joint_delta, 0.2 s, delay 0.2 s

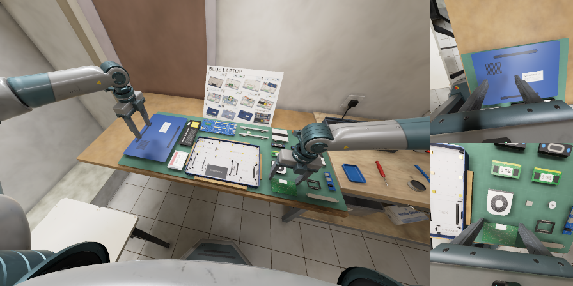R joints 98 54 -119 133 -103 70 -92, 436 -266 32, 0 0 -100, -14 -99 0, 99. L joints 95 58 -98 100 -89 85 -56, 601 384 120, 0 0 -100, 99 -14 0, 76. Torso joints 724. Base. Camera 133 6 596, 65 5 -76, 8 -100 0

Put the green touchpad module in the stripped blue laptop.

R545471539510572532520497 L500500500499500500499500 B500500500
